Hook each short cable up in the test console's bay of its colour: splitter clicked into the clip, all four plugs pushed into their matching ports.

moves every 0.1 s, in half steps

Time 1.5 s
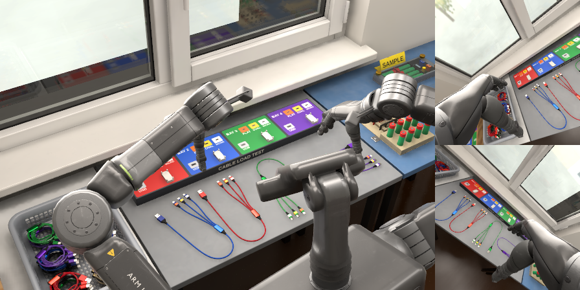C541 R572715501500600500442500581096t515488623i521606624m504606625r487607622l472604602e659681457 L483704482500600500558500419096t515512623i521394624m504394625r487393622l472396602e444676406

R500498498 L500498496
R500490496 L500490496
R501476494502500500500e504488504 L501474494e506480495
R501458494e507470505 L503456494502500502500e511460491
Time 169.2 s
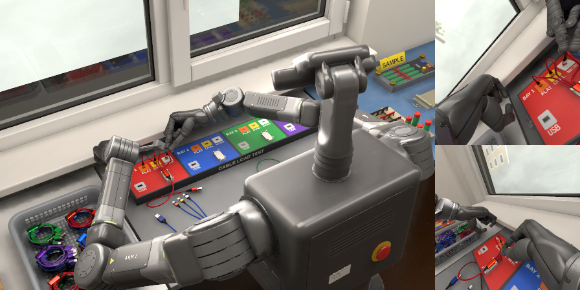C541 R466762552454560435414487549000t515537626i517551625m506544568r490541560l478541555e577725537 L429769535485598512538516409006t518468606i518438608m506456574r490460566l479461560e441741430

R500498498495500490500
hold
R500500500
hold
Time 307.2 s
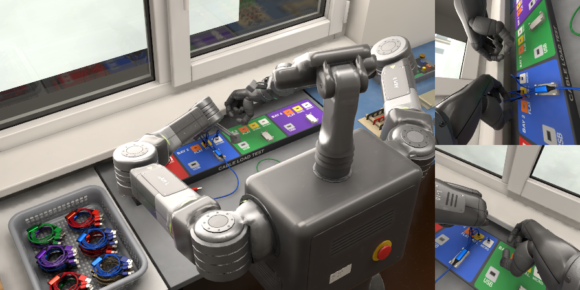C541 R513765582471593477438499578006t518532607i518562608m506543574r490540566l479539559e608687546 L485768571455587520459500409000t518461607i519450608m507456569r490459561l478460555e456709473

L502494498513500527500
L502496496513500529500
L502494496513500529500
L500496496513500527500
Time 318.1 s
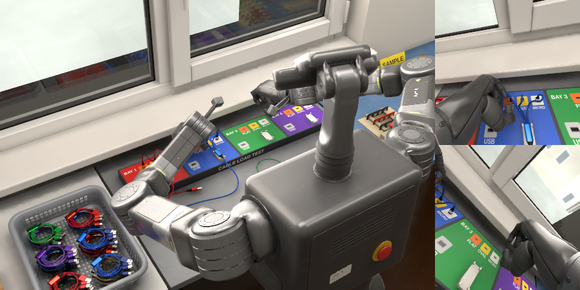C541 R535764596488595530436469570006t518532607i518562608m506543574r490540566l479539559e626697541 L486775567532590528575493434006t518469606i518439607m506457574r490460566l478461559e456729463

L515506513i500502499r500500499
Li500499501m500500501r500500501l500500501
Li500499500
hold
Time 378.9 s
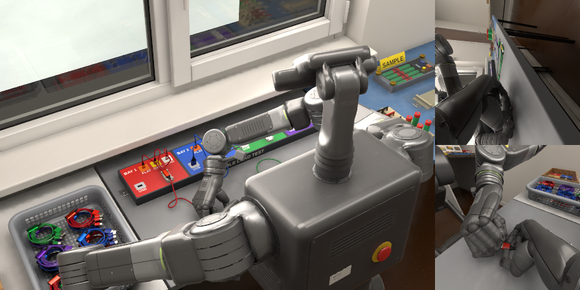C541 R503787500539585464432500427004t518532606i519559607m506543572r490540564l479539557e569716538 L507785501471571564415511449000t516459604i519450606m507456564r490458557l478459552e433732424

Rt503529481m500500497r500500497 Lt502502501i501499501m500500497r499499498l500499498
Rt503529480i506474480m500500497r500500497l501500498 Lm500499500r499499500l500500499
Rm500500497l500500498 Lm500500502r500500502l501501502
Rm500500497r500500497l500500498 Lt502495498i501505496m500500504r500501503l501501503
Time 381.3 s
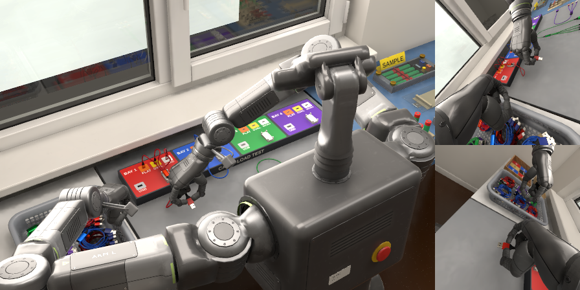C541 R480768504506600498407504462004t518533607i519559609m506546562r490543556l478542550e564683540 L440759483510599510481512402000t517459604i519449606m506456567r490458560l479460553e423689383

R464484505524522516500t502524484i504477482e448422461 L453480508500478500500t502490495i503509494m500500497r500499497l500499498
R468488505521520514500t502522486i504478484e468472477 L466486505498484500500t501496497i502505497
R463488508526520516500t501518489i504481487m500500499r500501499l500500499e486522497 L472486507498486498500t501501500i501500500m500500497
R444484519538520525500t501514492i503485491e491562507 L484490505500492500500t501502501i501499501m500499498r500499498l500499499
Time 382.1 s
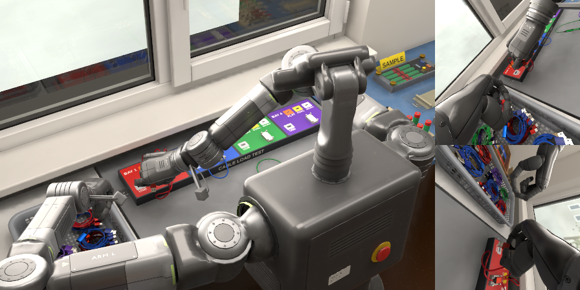C541 R455763517474584548405488470005t518533607i518559608m506546562r490543555l477542550e552687534 L432757485509599511493511401000t517460604i520449607m506456566r490459559l479459553e423688382

R443508562548466522500t503525483i506476481e500564502 Lt502486492i502512491m500499500r500500499l500499500
R455524556536472515500t503528480i507474478m500499500e500564498 Lt502491495i502509494m500500497r500499497l500499498
R468536545525480510500 Lt501496497i502504497m500500497
R481540528t503529479i507472478 Lt501501500i501500500m500500497r500499497l500499498
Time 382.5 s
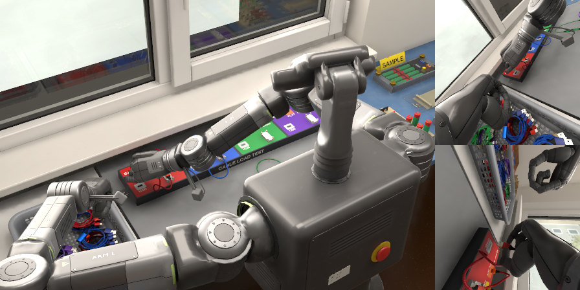C541 R446767527458569560413488453004t519533607i518559608m506545562r490543556l477542551e552698533 L432757485509599511493511401000t517459604i520449606m507456564r490458557l478458552e423689382

R491534515t503529478 Lt500502501i500498501m500499498
R499518506t503527480i507474480 Lt500502501i499498501m500499501r500500501l500501501
Rt502523484i506476483m500501499r500501498l501500499 Li499500500m500500503r500501503l501502502
Rt501519488i504480487m500501498 Lt501493497i501507496m500501504r500501504l501502503
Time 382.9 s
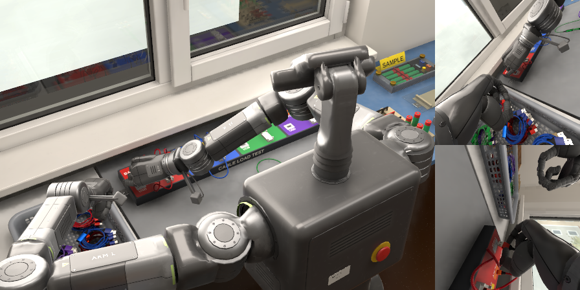C541 R444772529457568560413489451004t519533607i518559609m506545562r490544555l478542550e552704532 L432757485509599511493511401000t517461605i520448607m507455565r490458558l478459553e423689382

Rt500515491i503484491 Lt502487493i502512492m500501502r500500501l501500501
Rm501500500 Lt502487492i502512492m500500499r499499499l500499499
Rm500500501r500500501l500500501 Lt501493496i500506496m500500497r499499497l500499498
Lt501498499i501502499l500499498
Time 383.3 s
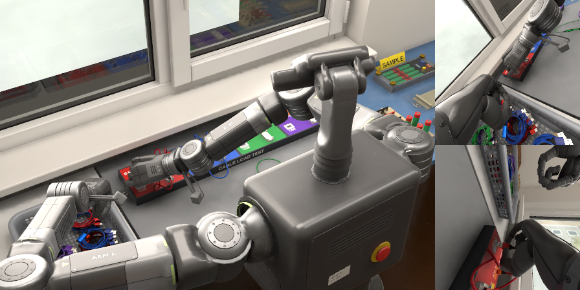C541 R444772529457568560413489451004t519533607i520559609m507546561r490544555l478542550e552704532 L432757485509599511493511401000t516459604i519450606m507456564r490458557l478459552e423689382

Lt501502501i501499501m500500497r500499498l500499498
L504496500i501498501m500499500r500499500l501500500
Li500499500m500500502r500501502l501501502
Lt501500499i500500499m500500504r500501503
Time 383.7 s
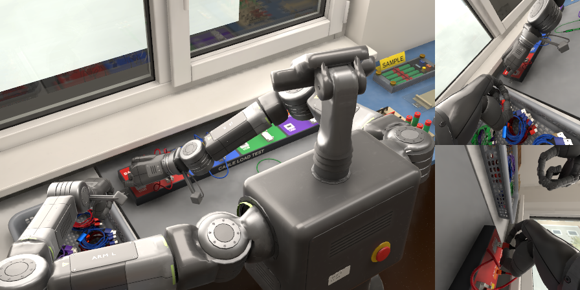C541 R444772529457568560413489451004t519533607i520559609m506546562r490544556l478542550e552704532 L432757485509599511493511401000t517461605i520448607m507456564r490458558l479459552e423689382

Lt501494496i501506496m500501504r500501503l500501502
Lt502488492i502511492m500500501r500500501
R504502498505502516500 Lt502488493i502511492m500499498r500499498l500499499
R506504497512506537500 Lt501493496i499506496m500500497l500499498
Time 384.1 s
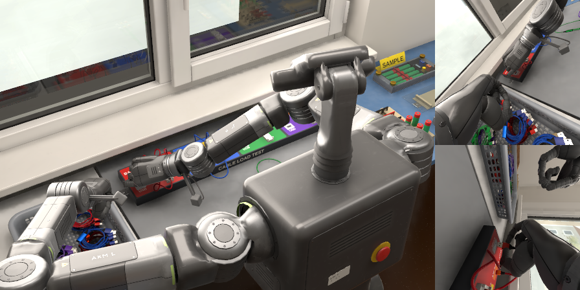C541 R444772529453563562414484452004t519533607i520559609m506546562r490544556l478542550e553707533 L432757485509599511493511401000t516459603i520450606m507455565r490458558l478459553e423689382

R510508501509506535500t501517490i502482489m500499501 Lt501498499i501502499m500500497
R508504503506504520500t502520488i503479486 Lt501502501i500498501m500500497r500499498l500499498
R502502502t502518489i503481487 Lm500499500r500500499l501500500
R502502502t501515491i503484490 Lm500500502r500501501l501501501
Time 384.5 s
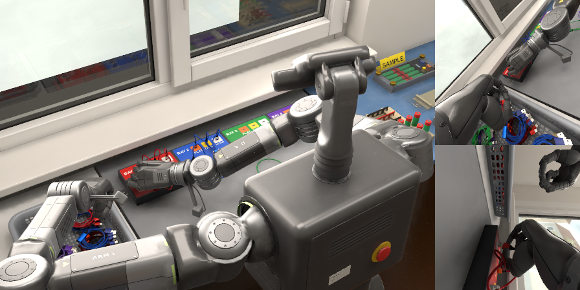C541 R445773530448554566415475453004t518533607i518559609m506545563r490544556l478542550e560721532 L432756485509599511493511401000t517461604i520448607m507455563r490457556l478458551e423689382

R505502506t502517490i504482489 Lt501497498i501503498m500501504r500502503l501502503
R505502508t502520488i505479486 Lt502491495i502509494m500501503l500501502
R505502508502500500500t502523485i505477483 Lt502487493i502512492m500500501r500499500l500499500
R504502504508500499500t503526483i506475481 Lt501491496i502509495m500500497r500499497l500499498
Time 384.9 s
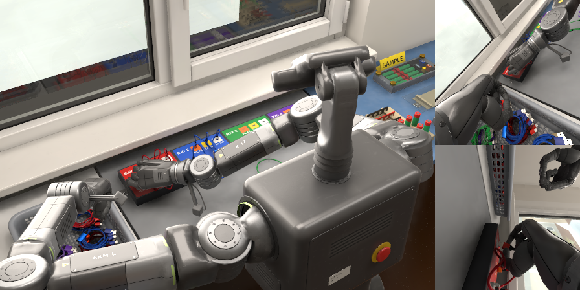C541 R445773531447553566415475453004t518533607i518559609m506545563r490544556l478542550e560722532 L432757485509599511493511401000t517459603i519449606m507456566r490458558l478459553e423689382

R504504498516500499500t504528480i507473478 Lt501496498i502504498
R501504492522498496500t504529478i507472476e483494494 Lt500501500i501500500m500500497r500499498l500499498
R501506490522498496500e481494492 Lt500502501i501498501m500499499
R503508488520500496500t504529478e483498492 Lm500499502r500500501l501500501
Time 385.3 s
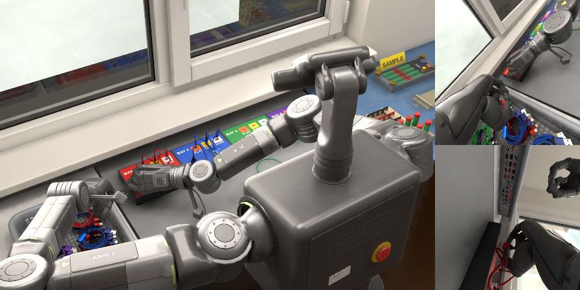C541 R445773530448544573415484449003t517534607i518560609m506545563r490544556l478542550e558721531 L432757485509599511493511401000t517461604i521448607m507456563r490457556l478458551e423689382

R503506492514500499500i507471476 Li499500500m500500503r500501503l501501503
R504504496 Lt501493497i501507496m500501504
Lt502487493i502512492m500500501l500501501
Lt502487492i501512492m500499499r499500499l500500499
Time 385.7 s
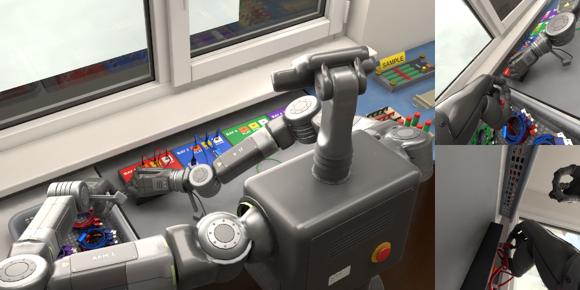C541 R445773529448541575415487449003t516535606i518560609m506545563r490544556l478542550e557721530 L432757485509599511493511401000t516459604i521450606m507456566r490458559l478459553e423689382

Lt502493496i499506496m500500497r499499497l500499498
Lt502498499i501502499m500500497l500499498
R504498500 Lt502502501i501499501m500500497r500499498l500499498
R504492500492500501500 Li501498501m500499500r501500500l501500500
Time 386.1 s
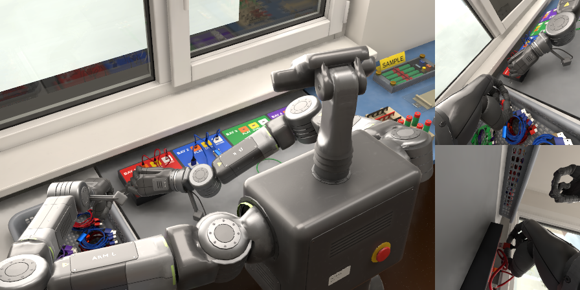C541 R445773529448542575415486449003t516535606i518560609m506545563r490544556l478542550e557721530 L432757485509599511493511401000t517460605i521449607m507455562r490457556l478458551e423689382

R502488500472502503500t506528479 Lm500500503r500501502l501501502
R502486502462502506500t505524483i506473480m500501499 L504498500i500500499m500501504r500501503l501501503
R502490502474502504500t504521487i505477484m500501498r500501498l500500499 Lt501493496i501506495m500501504r500501503
R502494500490500501500t503517490i504480488 Lt502488493i502511492m500500501r500500501
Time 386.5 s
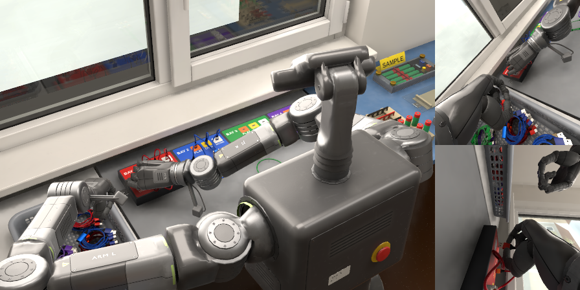C541 R445772529448554566415475453004t517534607i518560609m506546561r490544555l477542550e560721532 L433757485509599511493511401000t518460604i522449606m507456567r490458559l479459554e423689382

Rt502515492i503483490r500500499 Lt502488492i502511492m500499498r500499498l500500499
Rm500500501l501500500 Lt501494496i499506496m500500497l500500498
Lt501499499i501502499m500500497r500499497
Lt501503501i501499501m500500497r500499498l500499498
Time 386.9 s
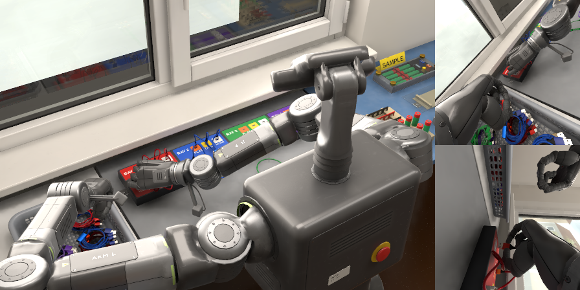C541 R445772529448554566415475453004t517534607i519559610m506546562r490544554l478542550e560720532 L432757485509599511493511401000t517460604i520449606m507456564r490457557l478459552e423689382

Rm500499501r500499501l500500501 Li500498501m500499500r500500499l500499500
R504500500492498499500 Lm500500502r500501502l501500501
R504502502480494498500 Lt501497498i501503498m500501504r500502503l501501503
R504504502480494500500 Lt502490495i502509494m500501503
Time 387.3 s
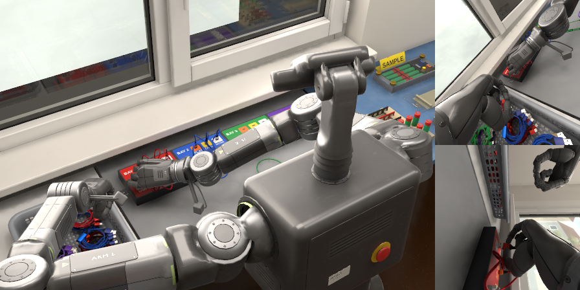C541 R445773529447560560416472453004t517534607i519559610m506545562r490543555l478542550e561720533 L432757485509599511493511401000t517461604i521449606m507456566r490458559l479459553e423689382

R504504502 Lt502486493i502513492m499500500r499500500l500501500
R504504500 Lt501490495i502509495m500500497r500499497l500499498
R502502504 Lt501495498i502505498l500499498
R503500506 Lt500501500i501500500m500500497l500499498
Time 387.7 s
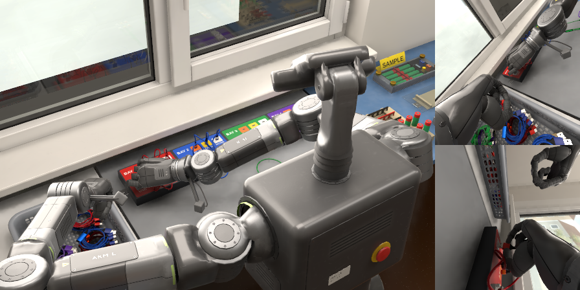C541 R445774530446561558417470453004t517534607i519559610m506545562r490543555l478542550e562721533 L432757485509599511493511401000t517460604i521450606m507456564r490458556l478459552e423689382

R505500506t502516491i502483489 Lt500502501i500499501m500499499r500499499
R505500506504500498500t503519489i503480487 Lm500499501r499500501l500500501
R504500504508500497500t503522486i504478484 Lm500500503r500501502l501501502
R502500500514498499500t503520488i504479486e490490497 Lt501496498i501503497m500501504r500501503l501501503
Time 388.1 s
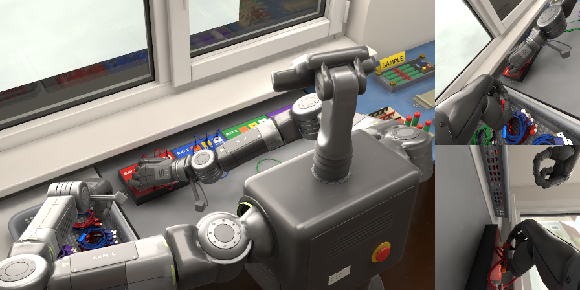C541 R446774531447560560416473452004t517533607i518559609m506545562r490543555l478542550e562720533 L432757485509599511493511401000t517461605i520448607m506456565r490458558l478459553e423689382

R501500494522498498500t502517490i503482488 Lt501490495i502508494
R501502490524498498500t502519489i504480487 Lt502486492i503512491m500499500r500499500l501500500
R501504490520500498500t502517490i504482488 Lt502490494i503509494m500500497r500499497l500499498
R501504494512500499500t502519489i503480487 Lt501495497i502505497m500500497
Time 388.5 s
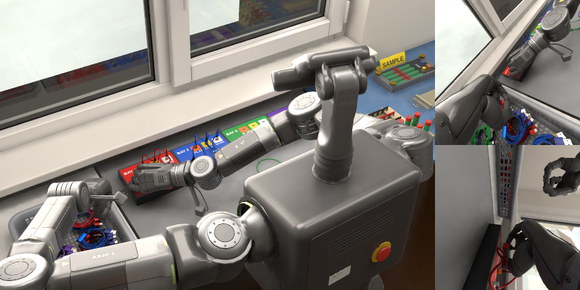C541 R446774529447551568416482448004t517534607i518559610m506545562r490543555l478542550e559719532 L432757485509599511493511401000t517460604i519449607m507456565r490458557l479459552e423688382

R502504496t503522486i504478484 Lt501500500i501501500m500500497l500500498
Rt504524484i505475481 Lt501501500i501500500m500499498r499499499l500500499
R504502498500500500500t505527481i506473478 Lm500500501r500500501l500500501
Rt505529479i506471476 Lm500500503r500501502l500501502
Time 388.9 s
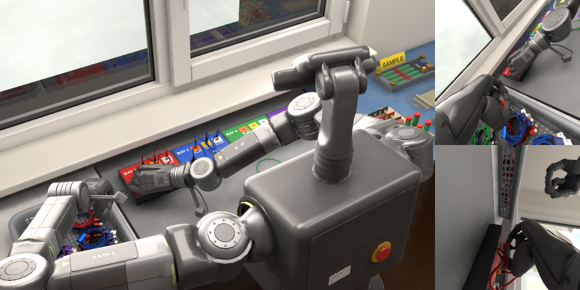C541 R446774529447550568416483448004t516534607i518559610m506545562r490543555l478542550e559719532 L433757485509599511493511401000t518461605i520448607m506456563r490457557l478459552e423688382

Rt506529478i507471475 Lt500496498i500504498m500501505r500501503l501501503
R502502498 Lt501490495i501509495m500500503
R502506498 Lt502487493i503512492m500500499r500499500l500499499
R504510498 Lt502492496i502507495m500500497r500499497l500499498
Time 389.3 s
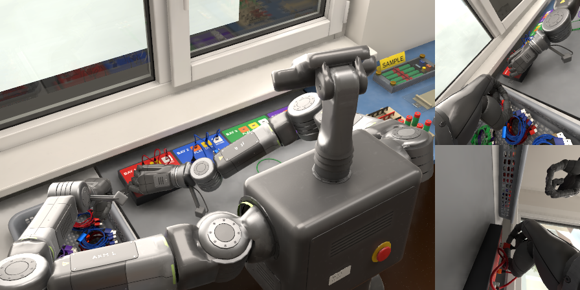C541 R446774529447550568416483448003t516535607i518560610m506545562r490543555l478542550e559719532 L433757485509599511493511401000t517460604i519450606m507456566r490458559l478459553e423688382

R504514498495500507500 Lt501498499i501502499m500500497
R506516499 Lt501501501i501498501m500500497l500499498
Lt501502501m500499500l500500499
R504510498502500496500 Lt500501500m500500502r500501502l501501501
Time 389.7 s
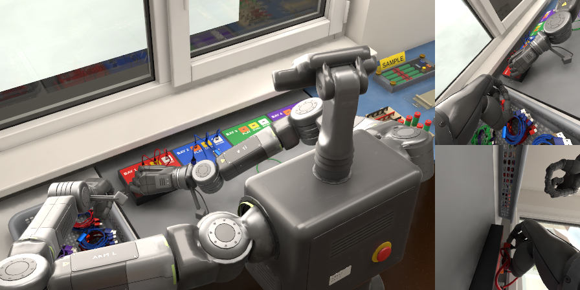C541 R446775529446550568417479448003t516535606i518561610m506545562r490543555l478542550e560723531 L433757485509599511493511401000t518461605i520448607m507456563r490457556l478458551e423688382

Li500501499m500500504r500501503l501501503
Lt501493496i501507495r500501503l501501503
R504510498 Lt502487493i502512492m500500501r500500501l500500501
Lt502487493i501511492m500500498r499499498l500499498
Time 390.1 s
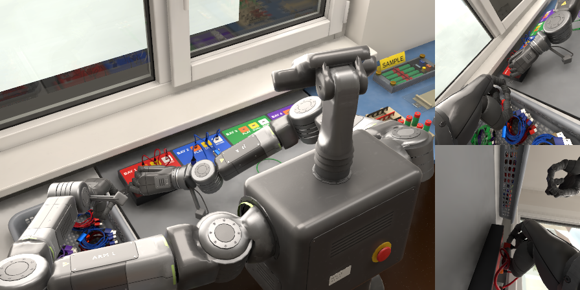C541 R446775529446550568417481448003t516535606i518561610m506545562r490543555l478542550e560722531 L433757485509599511493511401000t517459604i521450606m507456566r490458559l479459554e423688382

Rt506528479l500499500 Lt501493496i499506496m500500497l500499498
R502506500t505524483i506473479m500500502r500500501l501499501 Lt502498499i501502499r500499497l500499498
R500498500t503512493i503485490m500499506r500499504l501499503 Lt501502501i500499501m500500497r500499498l500499498
R500496500t503498501i501499497m500498508r500498508l501498506 Li501499501m500499500r500500499l500500499
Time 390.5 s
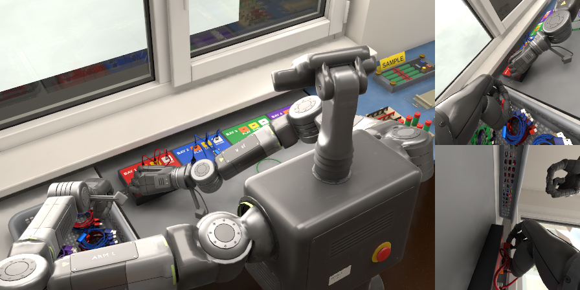C541 R446775529447550568416481448003t516535606i519560609m506544566r490542558l478541552e559721531 L432757485509599511493511401000t517461605i520449607m507456563r490457556l478458551e423688382

R500496500t502495502i499503498m500500506r500498505 Li500499500m500500502r500501502l501501502
R500492498503500494500t502495501i498504498m500500506 Lt500499500i500500499m500500504r500501503
R498486498511502487500t501495500i498504499r500500502l500500502 Lt501493496i501506496r500501503l501501503
R494480501516502480500t500498499i499502500m500500502 Lt502488493i502511493m500500501r500500501l500500501
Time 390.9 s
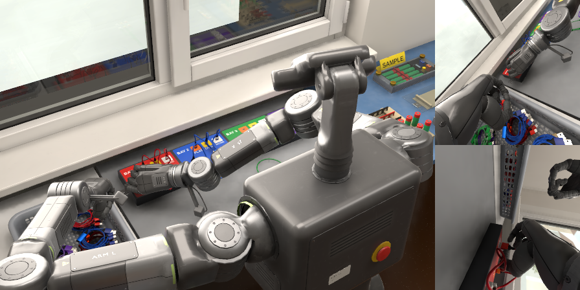C541 R445774529450550571415489448010t518529607i518564607m506544573r490541563l478540557e557717531 L432757485509599511493511401000t517459604i521449606m507456566r490458559l479459554e423688382

R494482505516504478500t500500499i500500501m500500501l500500502e453432494 Lt502488492i502511492m500500498r500499498l500499499
R496484504513504485500m500500501r500500502 Lt502493496i500506496m500500497l500499498
Rt500501500i500499500 Lt502498499i502502499r500499497l500499498
Rl501500501 Lt502502501i501498501m500500497r500499498l500499498
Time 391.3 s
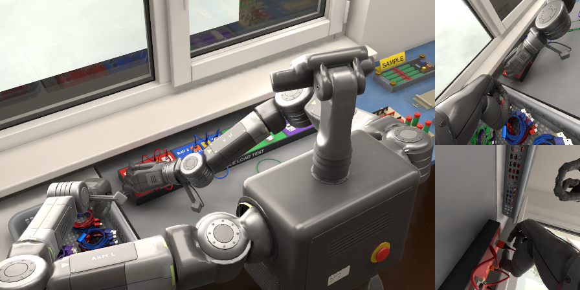C541 R444772530456549575414501449009t518530606i518564608m506543574r490541565l478540559e550708531 L432757485509599511493511401000t516459604i520449606m507456564r490457556l478458552e423689382

Rr500499501 Lt501502501m500499500r499500500l501500500
Lm500500502r500501502l501501502
R502498500t500503500i501496500 Lt500497498i500503498m500501504r500501503l501502503
R502500500t500505500i501495500 Lt501491495i501509494m500501503
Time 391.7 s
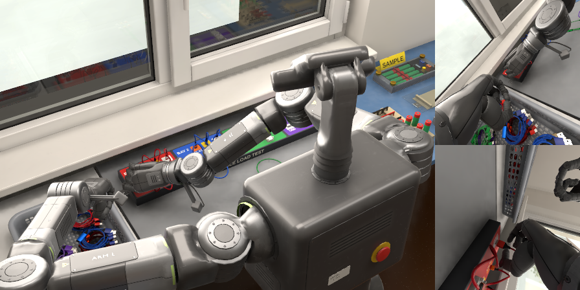C541 R444772530456549575414500449007t518531607i518562608m506543574r490540566l479540559e550708531 L432757485509599511493511401000t517460604i521449606m507456566r490458559l479459553e423689382

Lt502487492i502512491m499500500r499500500l500500499
R502500500t500499500i500495500 Lt502491495i502509495m500500497r500499497
R502502500i500495500 Lt502496498i502504498l500499498
R504504500i500495500 Lt501501501i501500501m500500497l500499498
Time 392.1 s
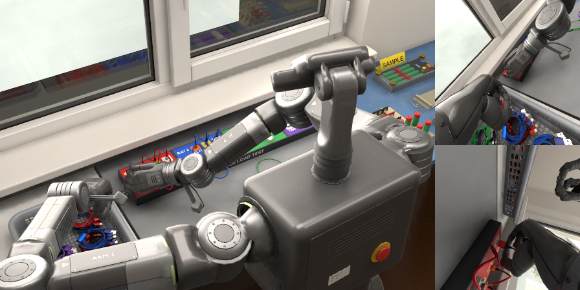C541 R444772530456549575414500449004t517531607i518557608m506544574r490540566l479540559e550708531 L432757485509599511493511401000t517460604i521449606m507456563r490457556l478459552e423689382

R504506502t500507497i501494497m500500499r500500499 Lt501502501i501498501m500499499
R506512501t502515493i503489492m500500497r500500497l500500498 Lm500499502r500500501l501500501
R508522501t503521488i504483487 Li499500500m500500504r500501503l501501503
R510530499t504524486i505479485m500500497r500500497l501500497 Lt501493497i501507496
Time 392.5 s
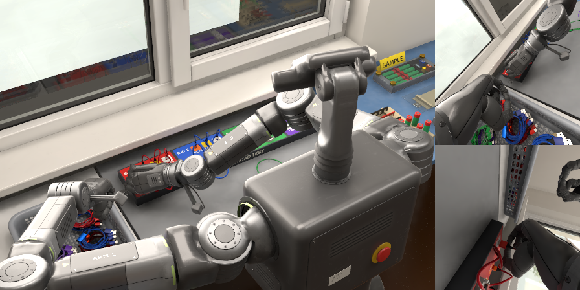C541 R445773530456548575414500449001t516534605i519556607m506544572r490540563l479540557e551710530 L433757485509599511493511401000t517461605i520448607m506456565r490458558l479459553e423689382

R510534501t505525484i505477483m500500497r500500497 Lt502487493i502512492
R508536501t506527482i506475481m500500497l501500498 Lt502487493i501512492m500500498r500499499l500499499
R508530499m500500497r500500497l500500498 Lt501493496i498506496m500500497r500499497l500499498
Rm500500497l500500498 Lt502498499i501502499
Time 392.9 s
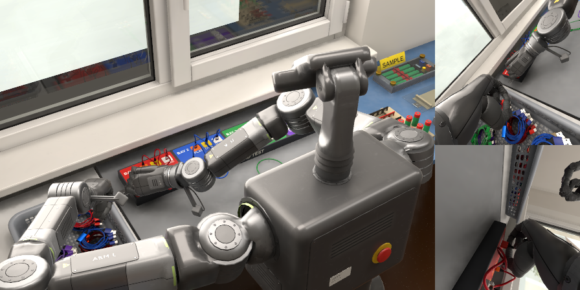C541 R445775531456549575414499450000t513537604i518558607m506544568r491540560l479540555e551712530 L433757485509599511493511401000t517459604i521450606m506456564r490457557l478458552e423689382

R508526499500498496500m500500497r500500497l500500498 Lt501502501i500499501m500500497r499499498l500499498
Li499498500m500499500r499500500l501500500
Ri507473480m500500497r499501498l500501498 Li499499500m500500502r500501502l501501501
Rt509525483 Lm500500504l501502502
